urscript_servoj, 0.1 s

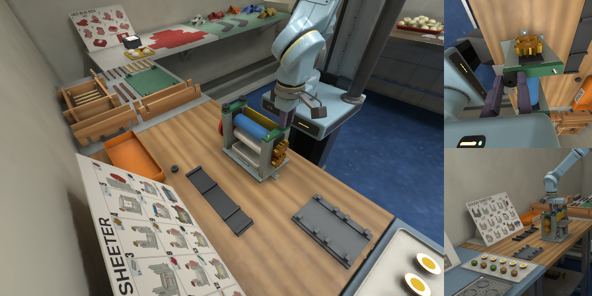R joints -55 23 -33 117 4 53 83, 432 200 197, -1 1 -100, 100 6 -1, 23. Torso joints 539. Base. Camera 816 449 539, -41 -58 -70, -78 62 -6
servoj([-0.9545, 0.3954, -0.5841, 2.0457, 0.0757, 0.9203, 1.4444])
rq_move(173)
set_torso([0.539])
set_base([0.000, 0.000, 0.0000])

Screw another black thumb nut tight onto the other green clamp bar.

servoj([-1.0429, 0.4144, -0.7139, 2.0564, 0.1458, 0.9436, 1.8301])
rq_move(253)
set_base([0.000, 0.000, -0.0001])
